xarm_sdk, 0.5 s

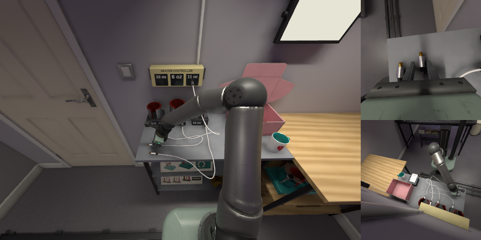R 449 306 866, 2 48 -88, 100 -3 0, 30. Base. Head -1 43. Camera 16 149 1470, 73 -1 -68, -1 -100 0
arm.set_servo_cartesian([448.6, 305.6, 866.2, 179.8, -28.8, 88.3])
arm.set_gripper_position(235)
base.move(0.0, 0.0, 0.0)
head.move(-0.8, 43.0)

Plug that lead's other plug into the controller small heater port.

arm.set_servo_cartesian([448.6, 305.6, 872.3, 179.9, -28.8, 88.3])
arm.set_gripper_position(3)
head.move(-1.0, 43.0)
